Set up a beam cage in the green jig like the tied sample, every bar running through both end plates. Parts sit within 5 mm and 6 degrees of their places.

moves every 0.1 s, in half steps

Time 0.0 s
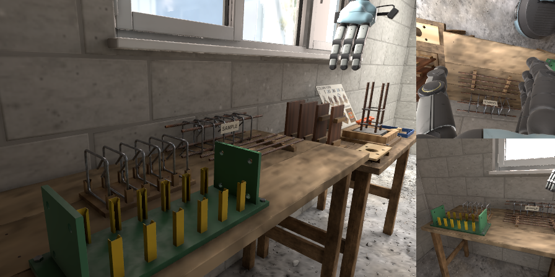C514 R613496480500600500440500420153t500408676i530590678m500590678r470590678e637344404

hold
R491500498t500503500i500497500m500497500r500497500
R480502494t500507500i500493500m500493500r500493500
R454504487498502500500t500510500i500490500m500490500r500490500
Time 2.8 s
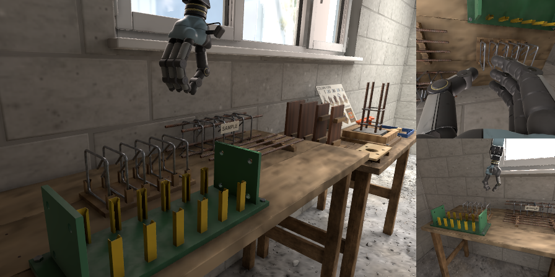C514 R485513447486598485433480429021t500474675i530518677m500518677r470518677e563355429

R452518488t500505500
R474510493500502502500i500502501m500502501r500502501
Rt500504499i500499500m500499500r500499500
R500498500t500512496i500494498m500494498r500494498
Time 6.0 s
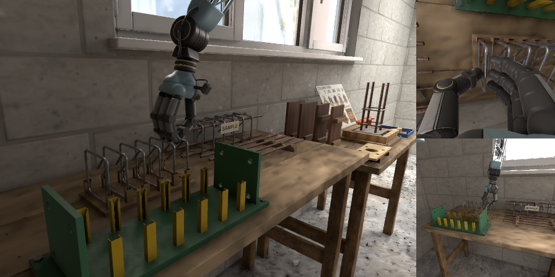C514 R479547446485598485432479430010t500482675i530515678m500515678r470515678e555388431

Rt500504500i500495500m500495500r500495500
Rt500504500i500495500m500495500r500495500
Rt500499500i500495500m500495500r500495500
Rt500502499i500499499m500499499r500499499
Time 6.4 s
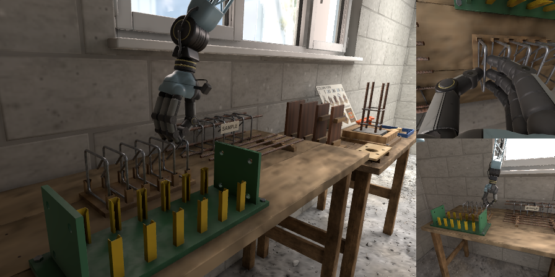C514 R479547446485598485432479430003t500483676i530510679m500510679r470510679e555387431

Rt500506498i500498499m500498499r500498499
Rt500510496i500498498m500498498r500498498
R500494500t500510496i500497498m500497498r500497498
R500480500i500495498m500495498r500495498
R500458500
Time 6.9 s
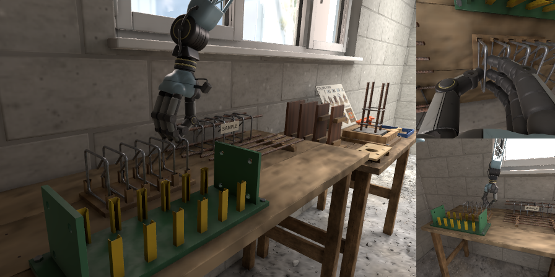C514 R479546446485598485432479430002t500485675i530510678m500510678r470510678e556386431

R500432500
R498410500
R498398498
R500396500
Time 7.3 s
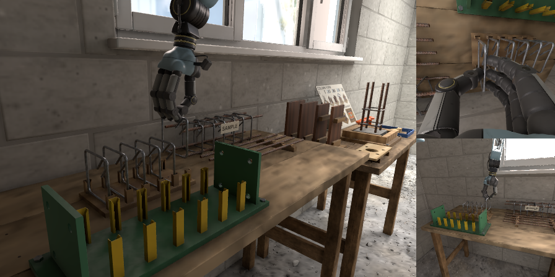C514 R479529446485598485432479430002t500485675i530510678m500510678r470510678e559373428

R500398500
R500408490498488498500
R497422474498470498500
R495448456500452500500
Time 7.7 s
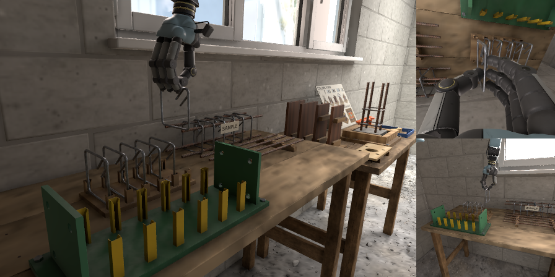C514 R479510443487598484438479424002t500485675i530510678m500510678r470510678e564361424

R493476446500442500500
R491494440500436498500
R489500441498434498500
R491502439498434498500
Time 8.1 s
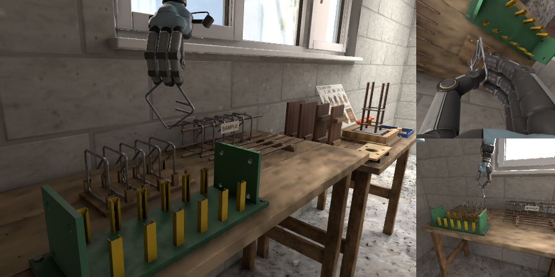C514 R478507432495598480477480405000t500490673i530506676m500508677r470506676e563360424

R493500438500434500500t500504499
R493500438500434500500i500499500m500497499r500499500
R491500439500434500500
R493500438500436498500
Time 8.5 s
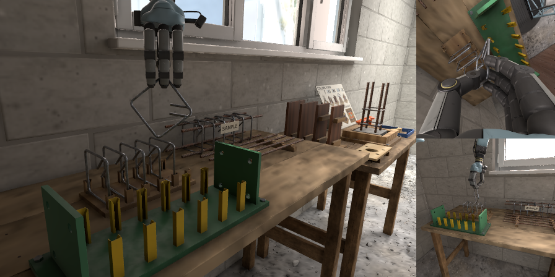C514 R477507419505598480523480405000t500492673i530504676m500508678r470506676e558362424

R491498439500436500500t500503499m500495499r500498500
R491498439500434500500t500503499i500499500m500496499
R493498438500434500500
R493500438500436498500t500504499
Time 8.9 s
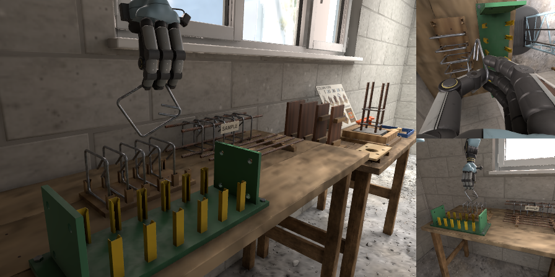C514 R475507406513598485564480426000t500493673i530504676m500505677r470504677e551361423

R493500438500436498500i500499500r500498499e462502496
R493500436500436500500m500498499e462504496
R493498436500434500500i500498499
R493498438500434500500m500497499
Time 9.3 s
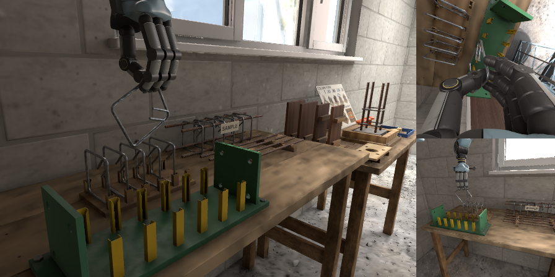C514 R474507395518598491588480457000t500494673i530504676m500505677r470504676e543361422

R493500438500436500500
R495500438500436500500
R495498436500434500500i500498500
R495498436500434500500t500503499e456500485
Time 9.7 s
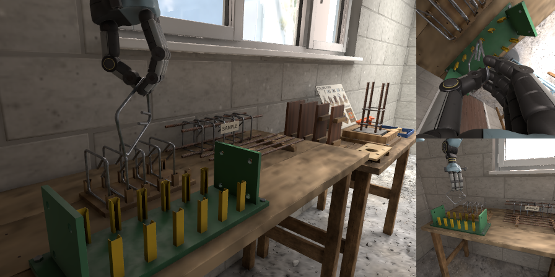C514 R473507381520598502598480508000t500494673i530504676m500505677r470504676e534360419

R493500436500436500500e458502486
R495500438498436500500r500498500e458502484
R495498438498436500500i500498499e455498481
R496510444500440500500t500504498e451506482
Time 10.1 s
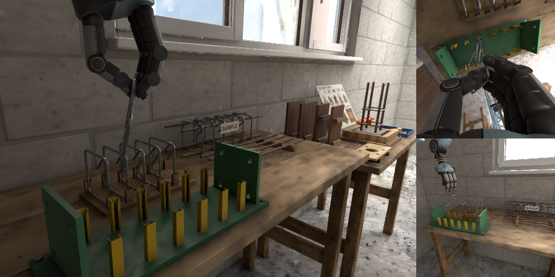C514 R472507370517598510587480546000t500494673i530503677m500504677r470503676e525360415

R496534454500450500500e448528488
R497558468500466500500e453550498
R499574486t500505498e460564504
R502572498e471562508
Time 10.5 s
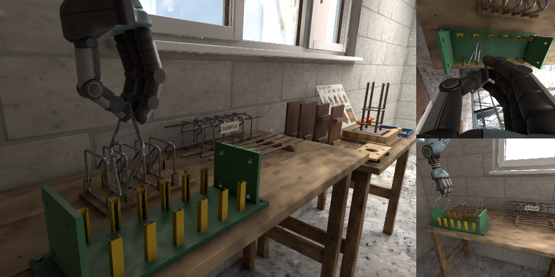C514 R471518362514598515568480571000t500493674i530502676m500511679r470503677e515369414

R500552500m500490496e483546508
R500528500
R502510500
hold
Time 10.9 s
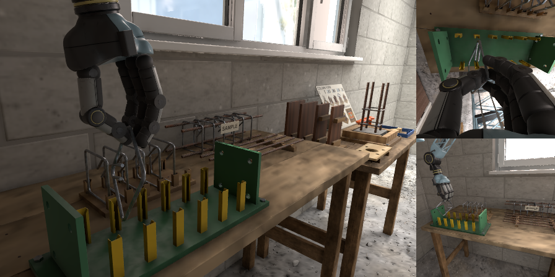C514 R471526362514598515568480570000t500493674i530502676m500511679r470503677e512375415

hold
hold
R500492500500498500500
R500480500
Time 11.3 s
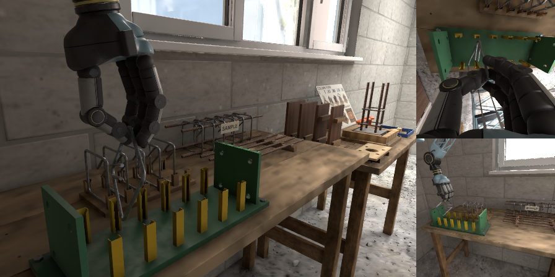C514 R471525362514598515568480570000t500493674i530502676m500511679r470503677e512375415

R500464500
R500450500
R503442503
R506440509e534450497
